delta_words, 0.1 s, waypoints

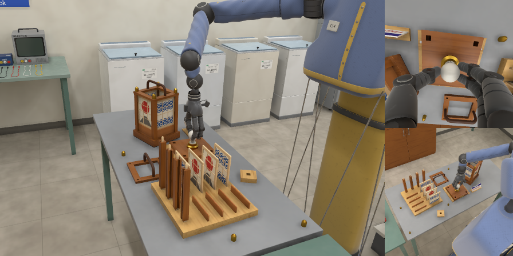R 29 708 1468, 1 100 0, 44 0 -90, 36, tips 0 -29 176, 15 29 178, -15 30 178. Base. Camera 1620, 2 42 91, 100 -4 0

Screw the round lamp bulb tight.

R left 2 near 1 cw 25 close 15t500512497i500490497m500489497 B500500500
